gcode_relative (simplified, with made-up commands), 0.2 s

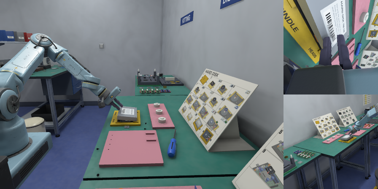R 354 -398 890, 1 -71 -71, 0 -71 71, 12. Base. Camera -508 -496 1219, 96 -3 -29, -3 -100 0

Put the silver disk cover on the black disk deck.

G91 G1 X-1.1 Y-0.5 Z-3.3
